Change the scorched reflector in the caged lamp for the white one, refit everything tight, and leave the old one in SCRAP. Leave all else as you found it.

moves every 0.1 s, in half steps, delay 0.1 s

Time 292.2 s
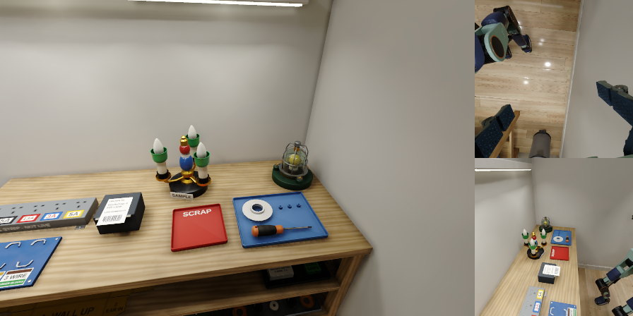C531 R580585212500600500586500552138e501479228

hold
R500496500
R500484500e500484500
R500468500e500466500
R500456500e500458500
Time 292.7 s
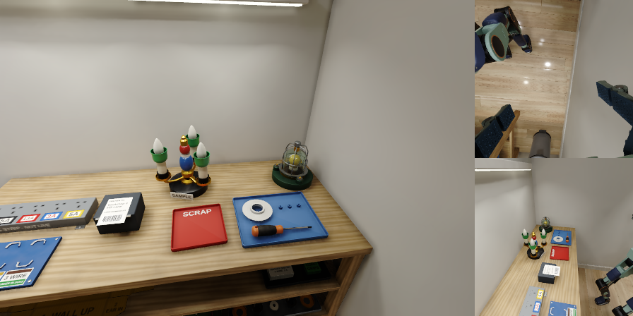C531 R580581212500600500586500552138e501476228

R500448500e496458500
R500452500e497458499
R500456500e500458500
R500462500e503458501
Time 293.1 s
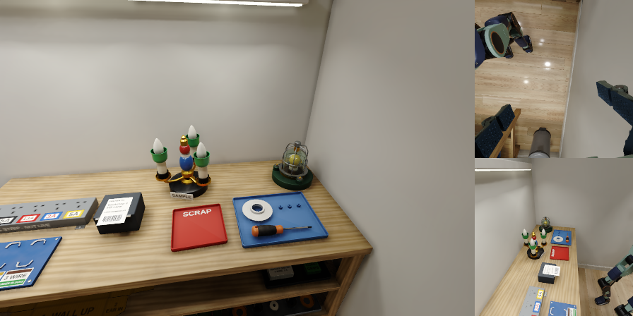C531 R579572212500600500586500552138e500469228

R500460500e500458500
R500460500e500460500
R500460500e500460500
R500466500e503460501
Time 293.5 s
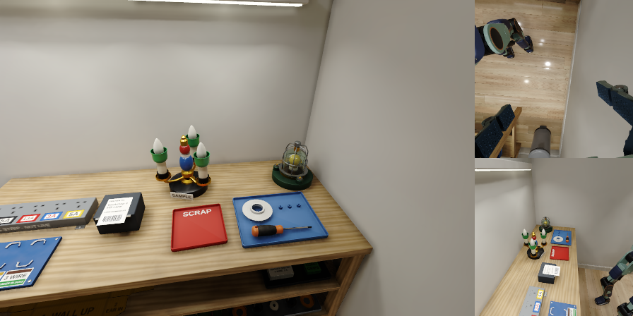C531 R580562212500600500586500552138e500457228

R500478500e505464502
R500490500
R500498500
hold
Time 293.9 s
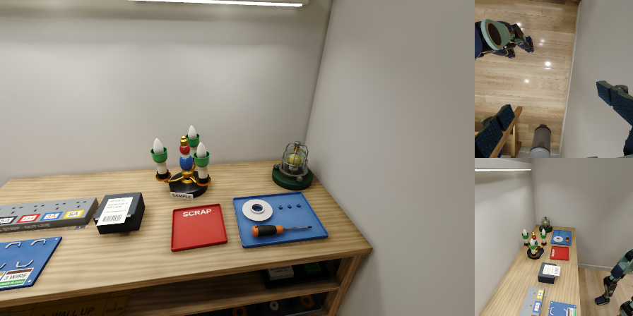C531 R580559212500600500585500552138e501453228

hold
hold
R497496512
R493494527500502500500
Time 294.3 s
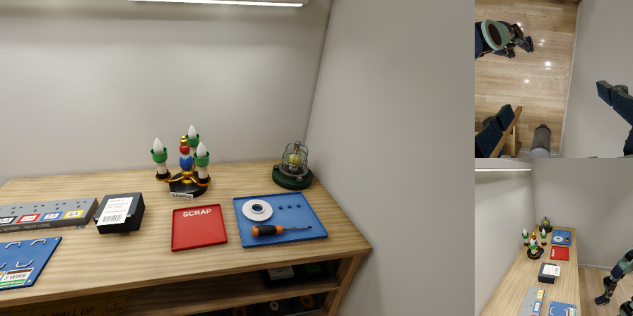C531 R580559212500600500586500552138e501453228

R485490553500504500500
R478486573500506500500
R473482591500506500500
R471480601500508500500
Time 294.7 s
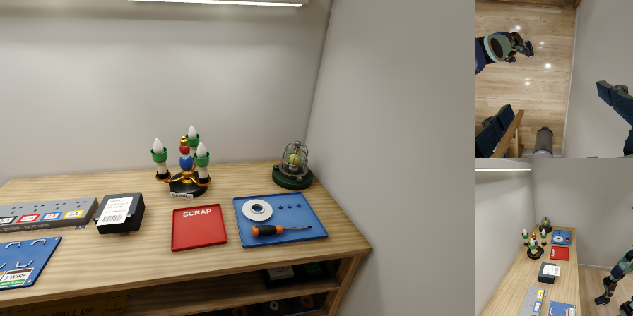C531 R576556225500600500587500549138e496451229

R470480604501508502500
R470480604501508502500
R470480604500508500500
R469480602502508499500
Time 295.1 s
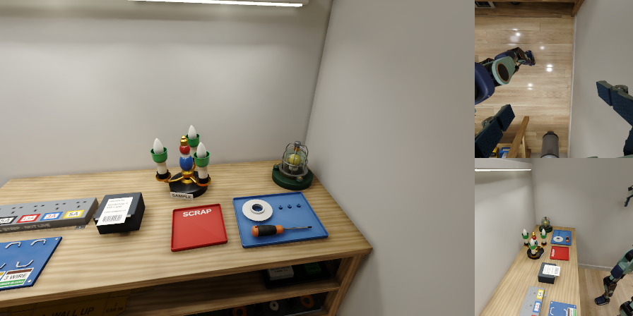C531 R568551251500600499590500543138e488450231

R470478604503508501500
R472480603501506502500
R471480605501506502500
R470480604502508499500
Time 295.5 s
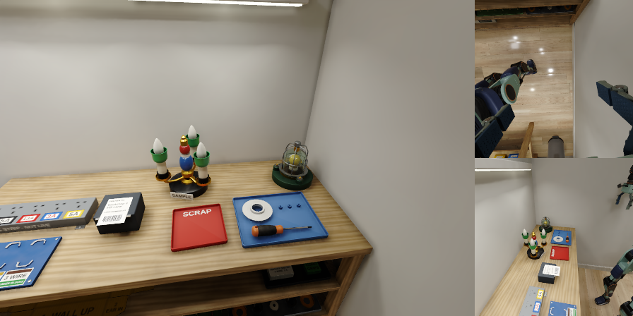C531 R562547270500600499592500538138e487450234

R469480602502508499500
R469480602503508501500
R471480605503508501500
R471480605500508500500
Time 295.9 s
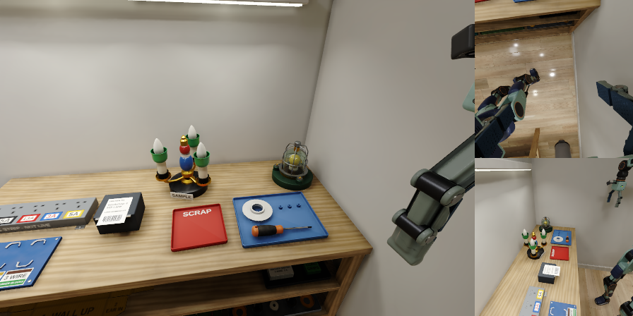C531 R555542296500600500595500531138e488452243

R472480603500506500500
R470480604503506501500
R470480604503508501500
R470480604502508499500
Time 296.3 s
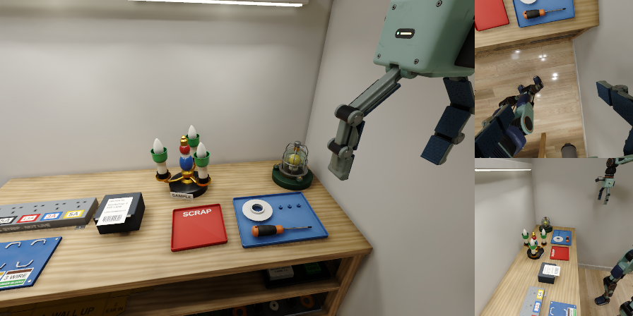C531 R549538316500600500596500527138e489454251

R472480603502508499500
R471480601502508499500
R472482594500506500500
R476486581501504502500
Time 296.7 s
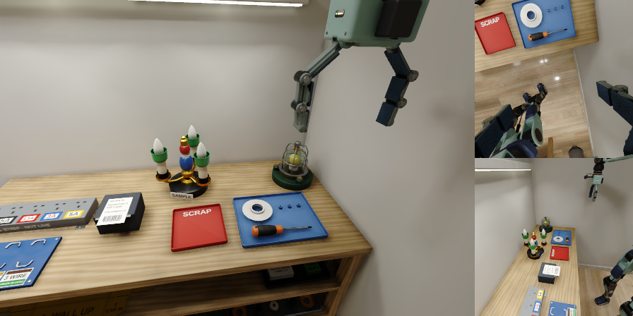C531 R542533341500600499598500520138e492464268

R484490558503504501500
R493494532
R495496513
R499498507
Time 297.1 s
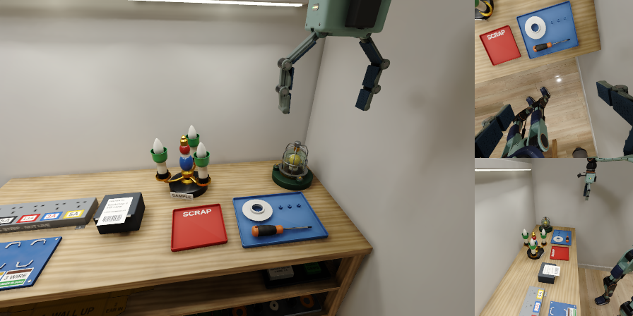C531 R539532349500600500598500518138e493468274

hold
hold
hold
hold
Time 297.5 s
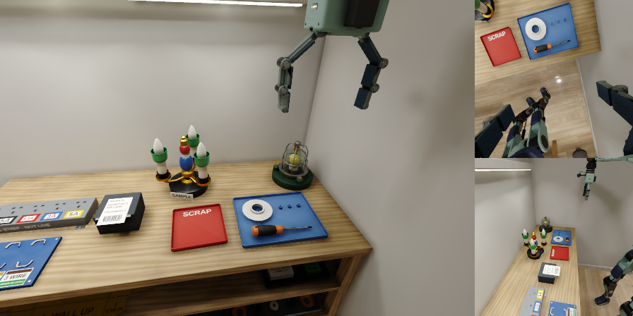C531 R539532350500600500598500518138e494469274

hold
R497500499
R495500498 B501499499
R492500497 B501498498
R492500497 B502496496
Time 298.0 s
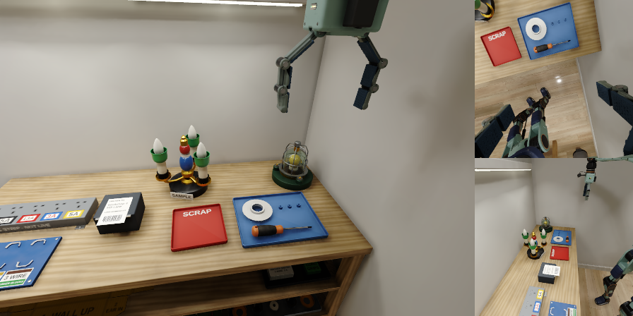C531 R538532350500600500598500518138e493468274

R489500496500498500500 B502496496
R485500496 B503495495
R480500494500498500500 B503494494
R480500494500496500500 B504493493
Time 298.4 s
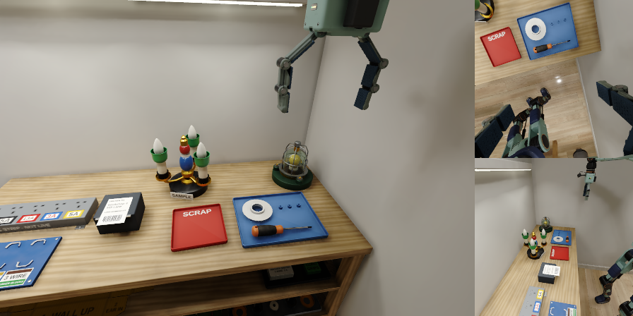C531 R539532350500600500598500518138e493466274

R479500492 B504493493
R476500491500498500500 B504492492
R472498491500496500500 B504491491
R472500491 B505491490
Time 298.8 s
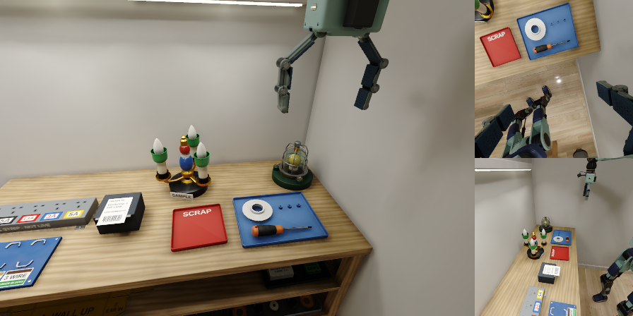C531 R539532349500600501598499518138e493463273

R469500490498496501500 B506490489
R466500487498494501500 B506489489
R466500487500494500500 B506488489
R463500486500496500500 B507488488
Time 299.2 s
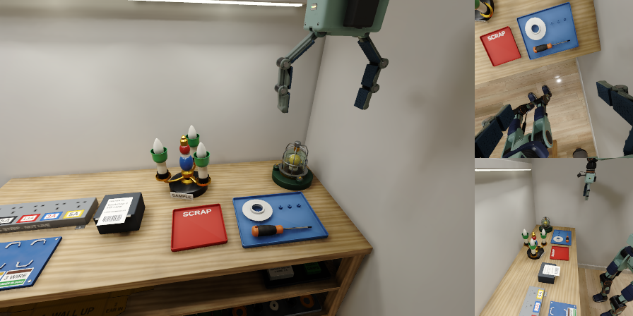C531 R539532349500600500598500518138e494460273

R461498487500496500500 B507487487
R459500488500494500500 B507487486
R460500485498494501500 B507487486
R459500483498494501500 B508486486
